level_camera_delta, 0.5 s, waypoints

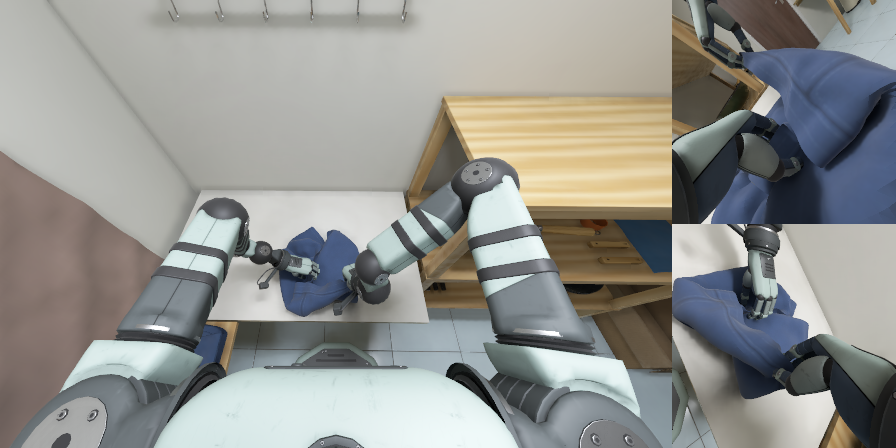R 45 656 214, 6 99 -14, -34 15 93, 0, tips 13 41 101, 18 53 106, 1 49 105, -10 43 102. L -96 757 281, 19 98 -1, -98 19 3, 23, tips 12 -22 104, 17 -58 105, 3 -58 105, -10 -58 102. Base. Head 0 56. Camera 776, 0 83 55, 100 0 0

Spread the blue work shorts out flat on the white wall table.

R500500500t506529480i499472486m503488494r500501500 L494502499500500500477t505460480i499525491m500516495r500509500 B500500500
